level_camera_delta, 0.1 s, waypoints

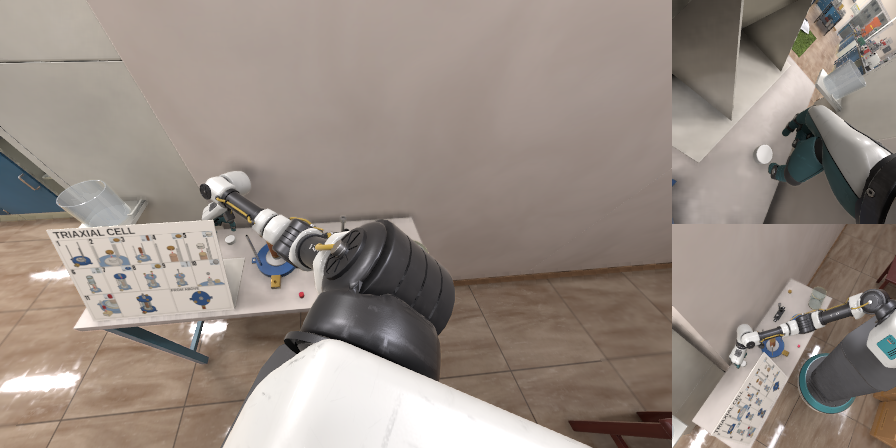R -404 641 505, -1 100 7, -98 0 -19, 32, tips 15 14 124, 15 79 125, 6 44 74, -10 40 66, -22 39 59. Base. Head -69 50. Camera 714, 1 77 64, 100 -1 0

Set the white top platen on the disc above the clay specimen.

R501520500501500500500t500500500i499500500m500500499r500500500l500500500 B500500500 E501500
